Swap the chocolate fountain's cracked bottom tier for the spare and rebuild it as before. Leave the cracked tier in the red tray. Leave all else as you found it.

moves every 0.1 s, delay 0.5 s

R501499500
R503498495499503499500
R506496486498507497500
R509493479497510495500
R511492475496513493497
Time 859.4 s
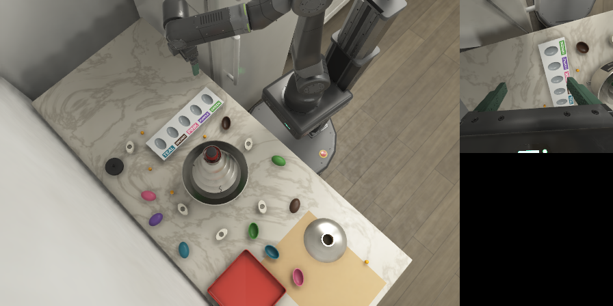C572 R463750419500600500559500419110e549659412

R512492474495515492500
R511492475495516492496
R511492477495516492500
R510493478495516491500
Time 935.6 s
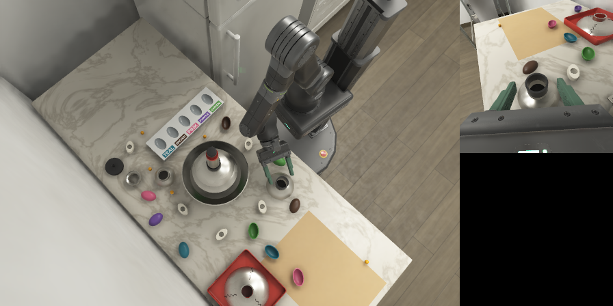C572 R548796322531555422407500462074e535671375

R500500501
R500500501500500500475
hold
hold
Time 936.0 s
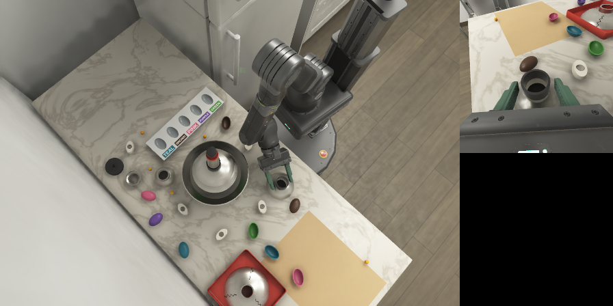C572 R550803319532555422407500462065e530677369

hold
hold
hold
R501500501500500501492
hold
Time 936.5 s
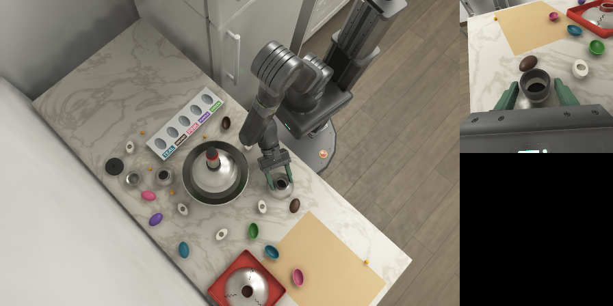C572 R550803319532555422407500462054e530677369

hold
R500486500
R499472500500500500500
R496462502500501500500
R490458502500503500500
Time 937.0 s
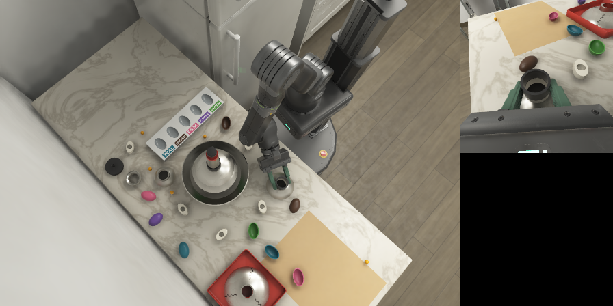C572 R550803319532555422407500462047e530677369

R486453502500504500500
R483450502499505500500
R483449503499506500500
R483449502500507500500
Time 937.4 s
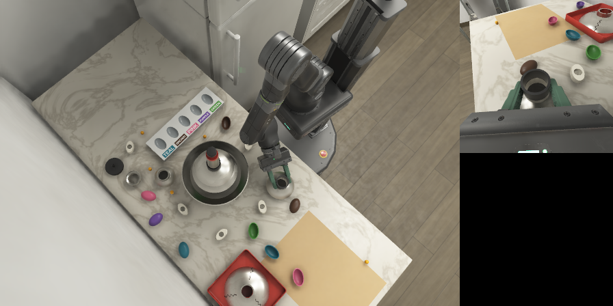C572 R549793319531555422407500463047e541668378

R484449502500508500500
R485448501500508500500
R485448501500508500500
R484449502500508500500
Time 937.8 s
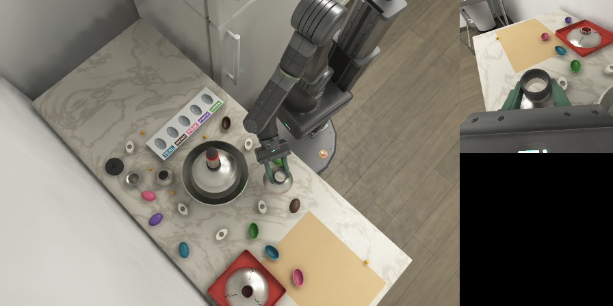C572 R541771320525554420405500470047e561657400

R483449502499509500500
R482450502499509500500
R479451502500508500500
R475453502500508500500
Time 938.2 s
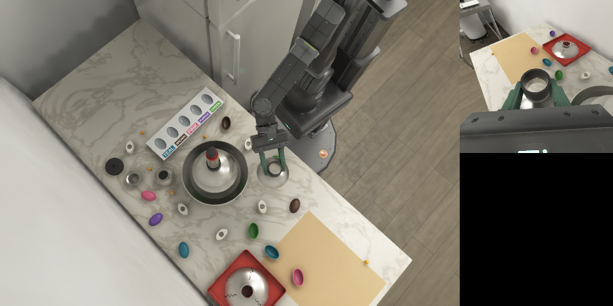C572 R535751321517555418402500480047e579656418

R469457503499508500500
R463463505499507500500
R455474505500507500500
R450485505500507500500
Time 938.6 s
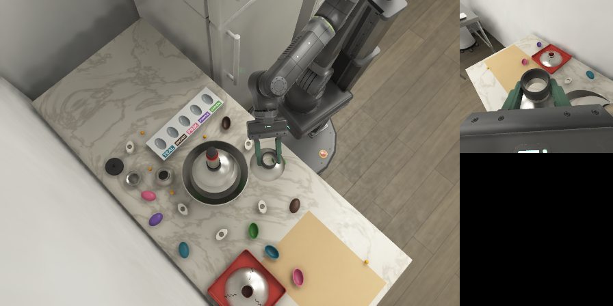C572 R527729322506555416400500492047e588657429

R448496506500506500500
R452504506500505500500
R464510504500504500500
R478513503
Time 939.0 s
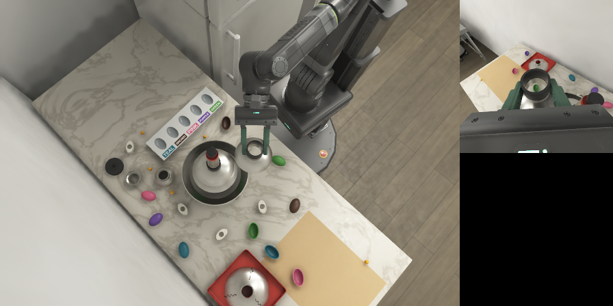C572 R510710325496555416400500505047e588657426

R491518502
R498521501500501500500
R501514500
hold
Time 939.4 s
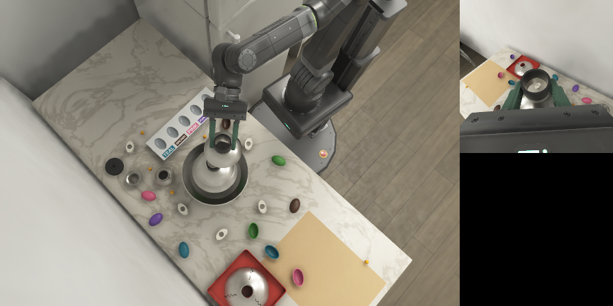C572 R491710327490555417401500512047e577656416

hold
hold
R501509500
R501518500
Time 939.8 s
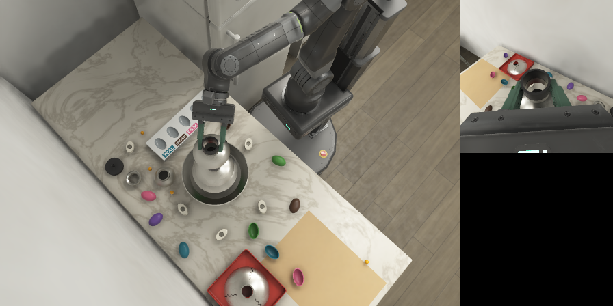C572 R487718327489555417401500514047e574656414

R500521500
R500520500
R500520500
R500519501
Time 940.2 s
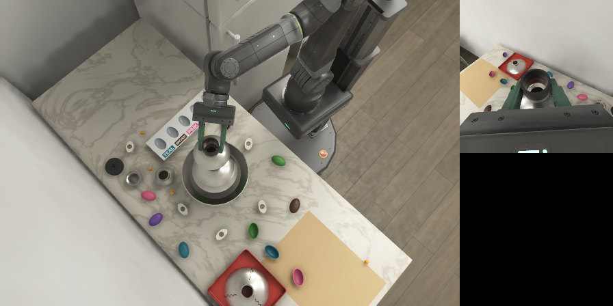C572 R487722327489555417401500514047e574656414

R501519501
R500519500
R500522500
R501525501
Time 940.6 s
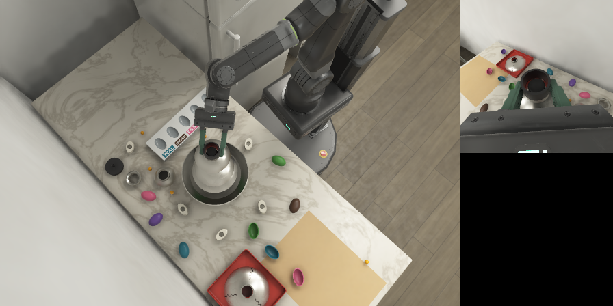C572 R487730327489555417401500514047e570656411

R501526501
R501524500
R500517500
R500509501
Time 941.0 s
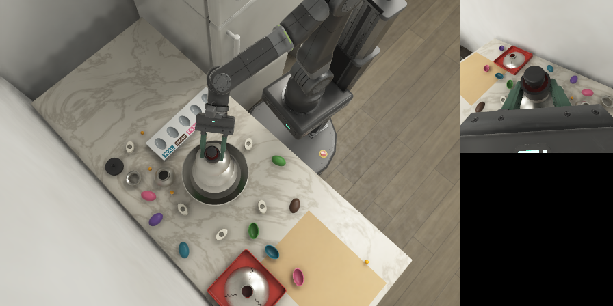C572 R487739327489555417401500514047e566656409

R501503501
hold
hold
hold
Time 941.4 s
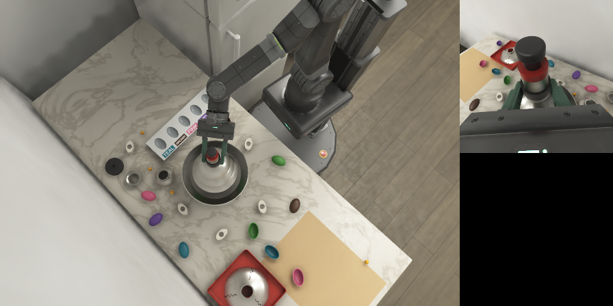C572 R487749327489555417401500514047e560657406

R501499500500500501521
hold
hold
hold
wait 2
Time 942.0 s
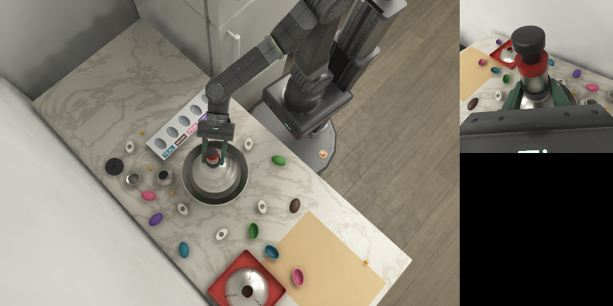C572 R487750327489555417401500514047e560657406

hold
hold
hold
hold
hold
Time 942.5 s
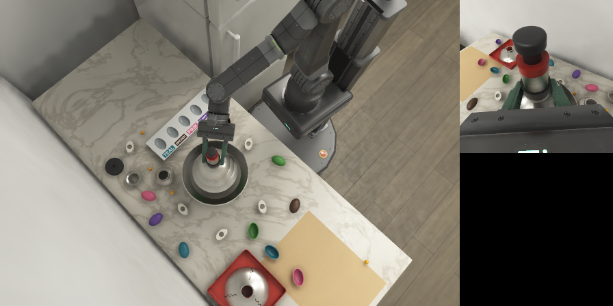C572 R487750327488555417401499514057e560657406

hold
R501494510
R501489521
R497491530
R489498534500499500503
R477506536500498499500
R467513533500498499500
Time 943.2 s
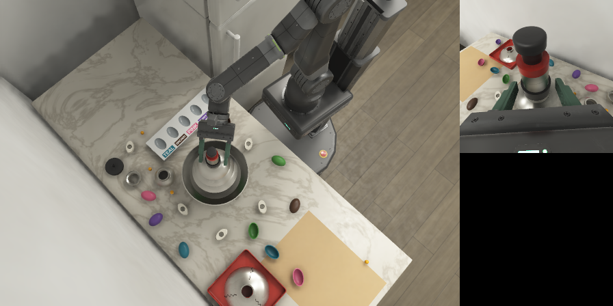C572 R487749328488555417401499514068e561657407

R460520522500498500500
R457525511500497500500
R457528500500497500500
R458529493500498501500
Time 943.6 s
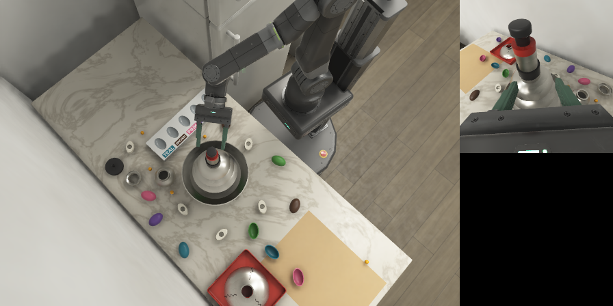C572 R482748343490555417401500512071e560657409

R461531488500498501500
R464534486500498500503
R468537485500498500500
R471539485500498501500
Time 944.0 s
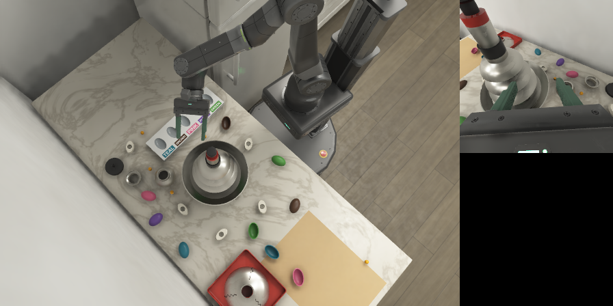C572 R463758349493554416400500508071e537663406

R476542485
R481544485500499500500
R489538486500499500500
R495529488
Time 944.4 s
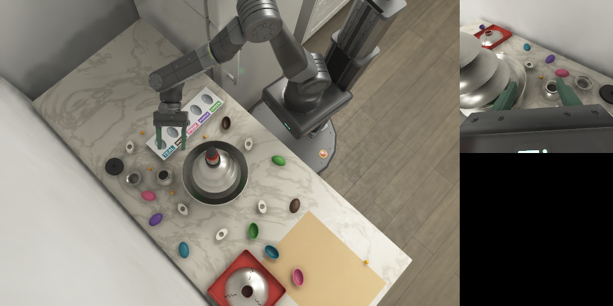C572 R447774343497554416400500504071e515675401

R500515493
R501504498
hold
hold
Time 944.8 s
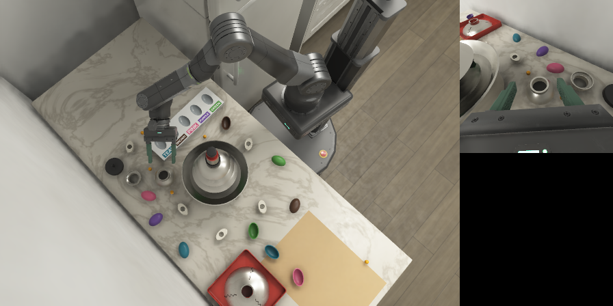C572 R438793337499554416400500502074e500689395

R501504495500499500496
R501509490500499500492
R501512488
R501510488
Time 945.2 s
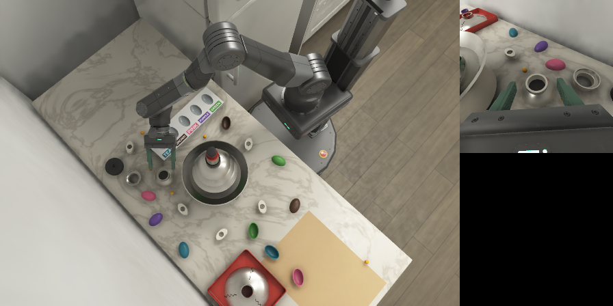C572 R437797335498554416400500502074e497691394

R501507491
R501504495
hold
hold
R501499500500500500474
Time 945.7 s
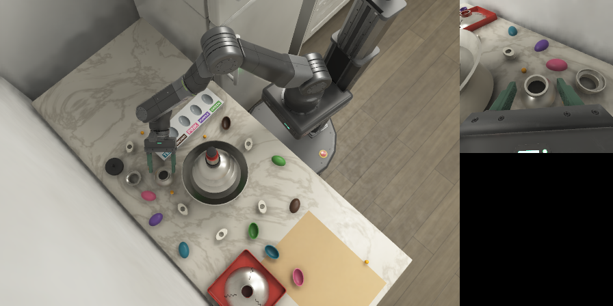C572 R437801331499554416400500501066e495695391

hold
hold
hold
R501500500500500500492
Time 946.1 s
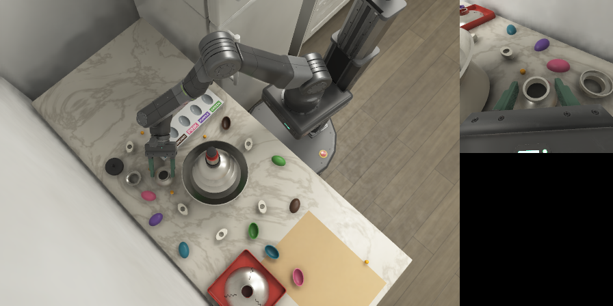C572 R437803329499554416400500501066e495696390

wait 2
R501487500
R501473500
R503460500500501501500
R505454500
R508450500500501500500
R510449500
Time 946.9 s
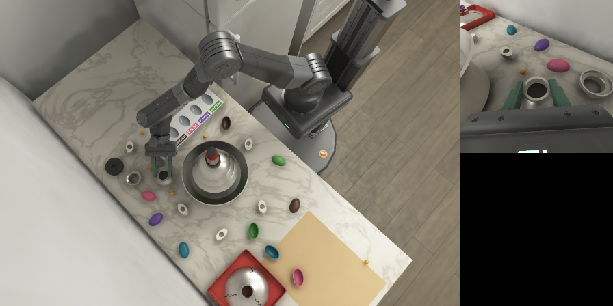C572 R437803329499554416400500501046e495695390

R511449500500501500500
R512450499500502500500
R514450499
R515450500500501500500
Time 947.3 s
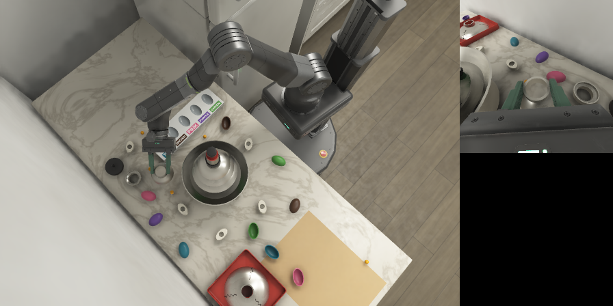C572 R438785329498555416400500502046e506683392

R515450500500502500500
R516450499499502500500
R518451499499502500500
R519452500500502500500
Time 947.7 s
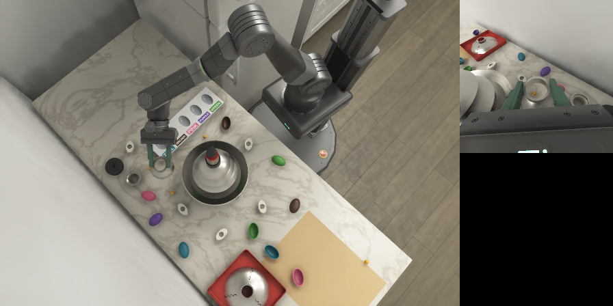C572 R443763329496555416400500505046e521672396

R522453500
R524454499500501501500
R528457499500502500500
R533460499500502500500
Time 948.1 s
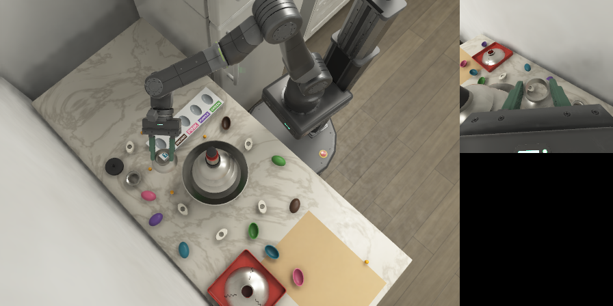C572 R450741329494554416400500507046e536664400

R537467499
R541476499499501500500
R542491499
R540503499500501500500
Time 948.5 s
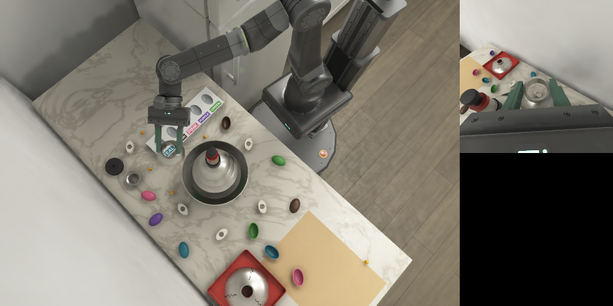C572 R459720328491555417401500510046e552658404

R529511499
R517516499
R507521500
R502522500
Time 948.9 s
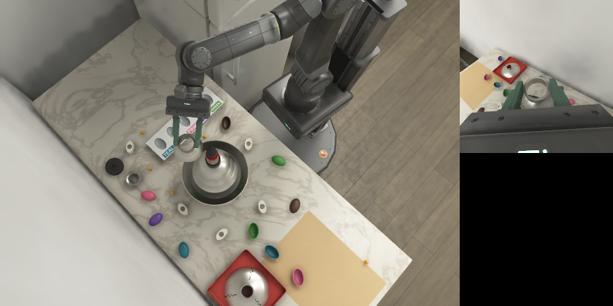C572 R478708328489554417401500513046e570656411

R500514500
hold
hold
hold
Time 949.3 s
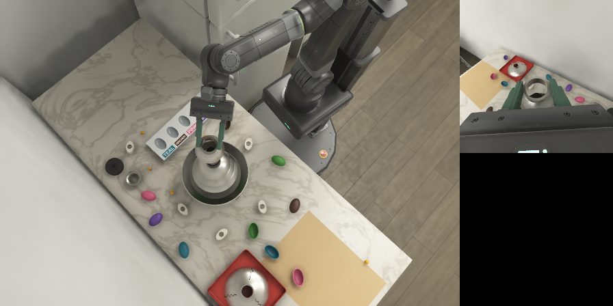C572 R487714327489554417401500513046e575656414

R501508500
R501517500
R501521500
R500520501
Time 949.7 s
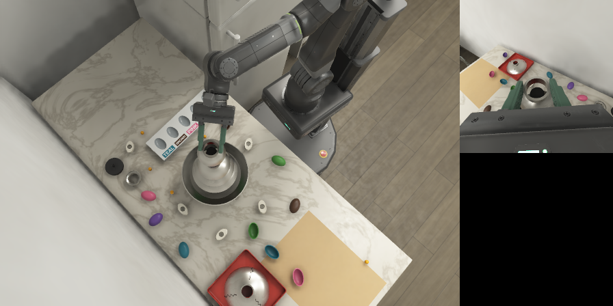C572 R487719327489555417401500513046e574656414

R500520501
R500519501
R501521500
R500522500
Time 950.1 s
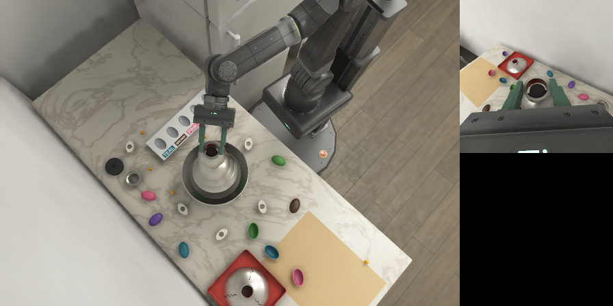C572 R487725327489554417401500513046e572656413

R500516501
R501508501
R501503500
hold
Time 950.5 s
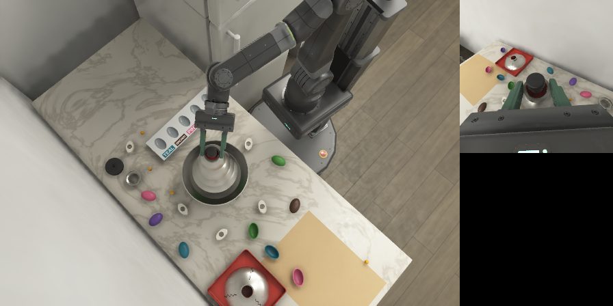C572 R487734327489554417401500513046e568656410

hold
hold
R501500500500501500521
hold
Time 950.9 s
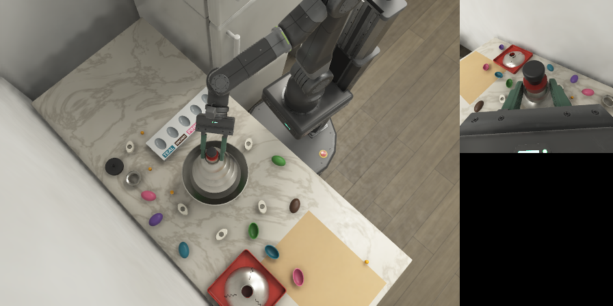C572 R487739327489554417401500513046e566656409

hold
hold
R500499501
hold
hold
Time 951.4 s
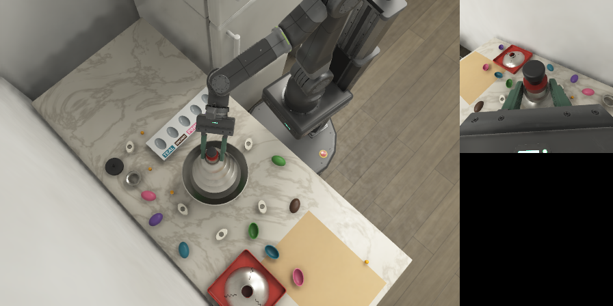C572 R487739327488554417401500514059e566656409

hold
R502494510
R502489521500500500503
R496491530
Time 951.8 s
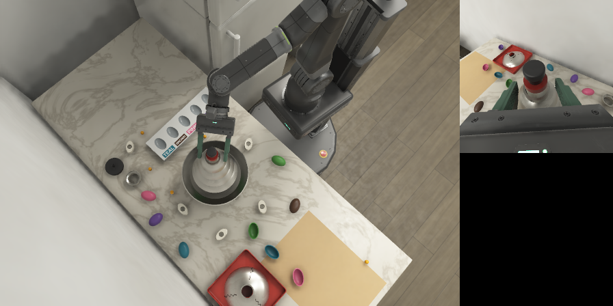C572 R487739327488554417401500514067e566656409

R487499535500502500506
R475509535500503500500
R466516530500503500500
R459523519500504500500
R456527509500504500503
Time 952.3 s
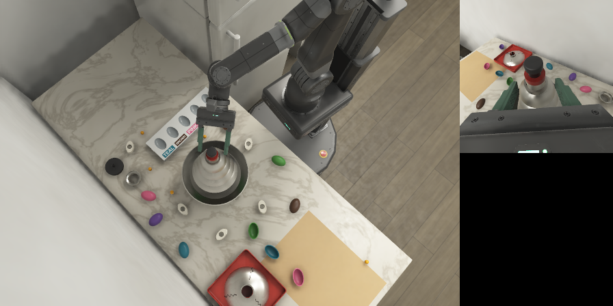C572 R487736335488554417401500514071e570656412

R455530500501504500500
R456531495500505500500
R458531491500505501500
R458531489500505501500
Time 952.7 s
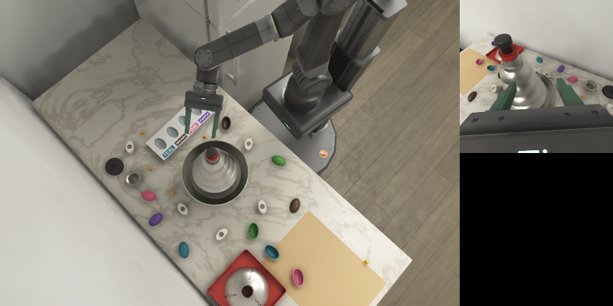C572 R470744348483554418402500520076e559657410

R458532487500506500500
R459533487500506500504
R461533487500505501500
R462533488500505501505
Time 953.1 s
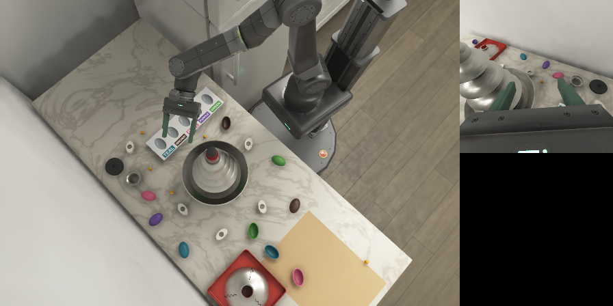C572 R453756347479554419403500525076e537663405

R462535488500505500500
R463536488500505500500
R466538489500504501500
R470539489500504501500
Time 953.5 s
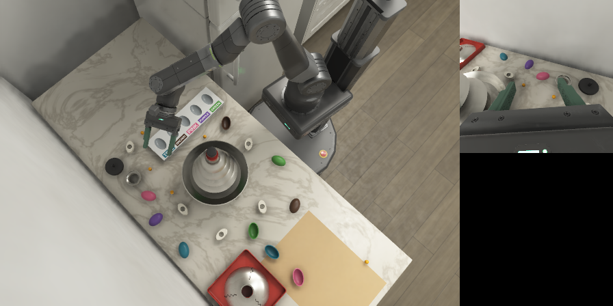C572 R434771341473555421405500533076e517673399

R478535489
R487527489500502500503
R495514493
R499504498
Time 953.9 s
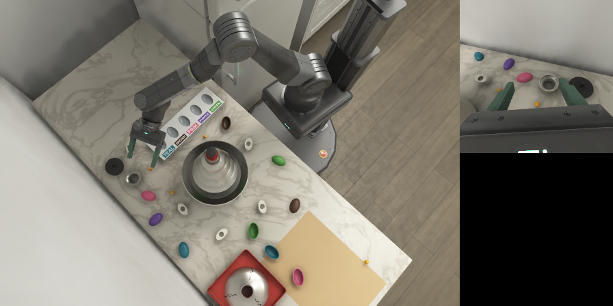C572 R417788337468555423408500539081e501688394

hold
hold
hold
hold
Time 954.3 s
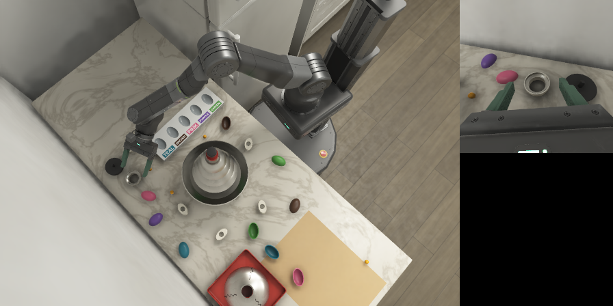C572 R410800332465555424409500541081e493698391

hold
hold
R502498499
hold
R502499500
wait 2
R499504495500500501495
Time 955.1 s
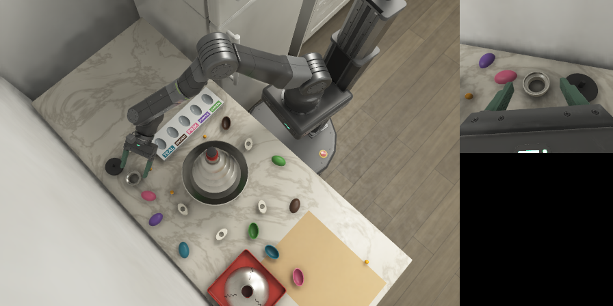C572 R410800333465555424409500542084e493698390

R497510491500500501491
R496513489
R496512489
R497509492
R499505496
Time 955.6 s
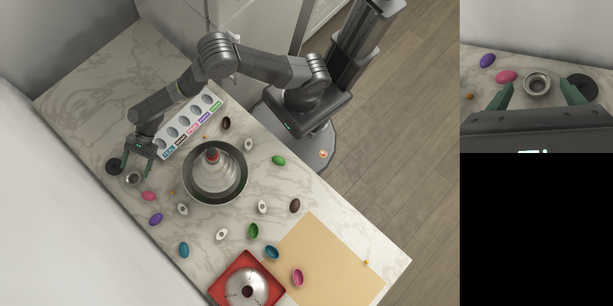C572 R410800332465555424409500542084e492699390

R500501498
hold
hold
R502499500500500500474
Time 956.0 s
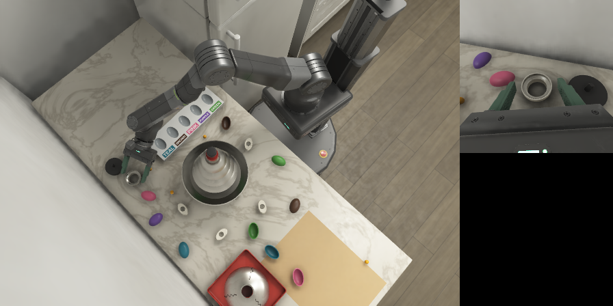C572 R408806327465554424409500542075e489704387

hold
R501499500
hold
hold
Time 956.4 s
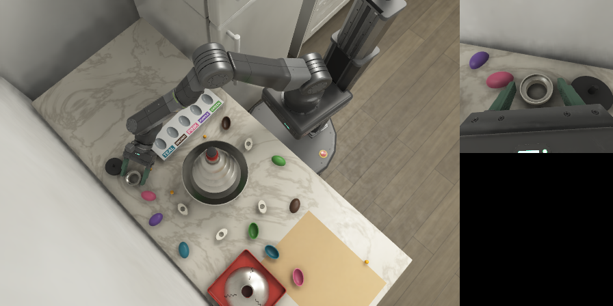C572 R407807327465554424409500542075e489704387

hold
R501499500500500500492
hold
hold
R501486500
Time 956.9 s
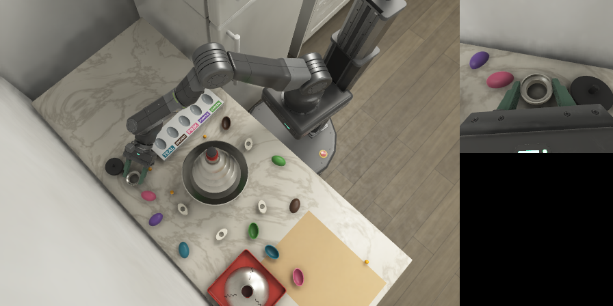C572 R407807327465554424409500542056e489704387

R502472500
R506460500
R511455501500499500500
R517452501500497500500
R522451500500497500500
R524451500500497500500
R525452500500496500500
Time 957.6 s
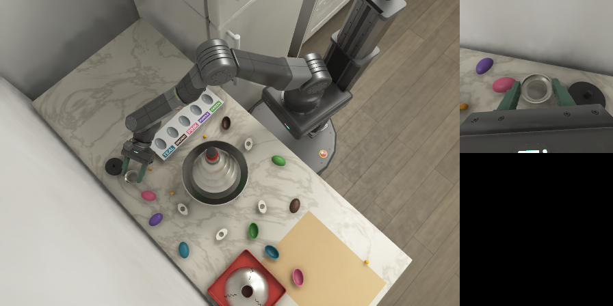C572 R408797327465554424409500542056e494697388

R526453500500496500500
R526453500500496500500
R527453500500495500500
R529454501500495500500
